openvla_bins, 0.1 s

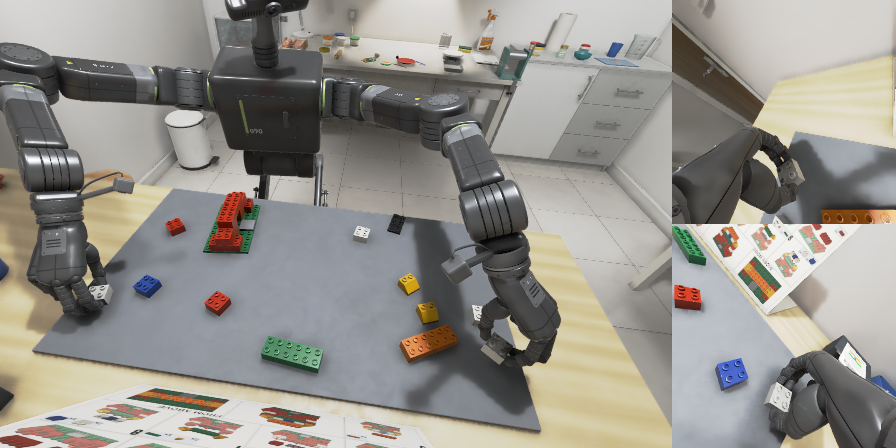R -433 125 566, -5 74 67, 20 67 -71, 33, tips 15 23 124, 24 71 125, 6 71 125, -10 40 66, -22 39 60. L 255 187 486, -5 73 68, -66 -53 53, 27, tips 14 -25 124, 24 -68 125, 6 -67 125, -10 -43 56, -22 -42 51. Base. Camera 525, 5 -74 -68

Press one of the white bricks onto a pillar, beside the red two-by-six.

128 128 128 128 128 128 69 128 129 128 128 127 128 128 128 128 128 128 128 128 128 128 128 128 128 128 128 128 32 128 128 128 128 128 128 128 128 128 128 128 128 128 128 128 128 128 128
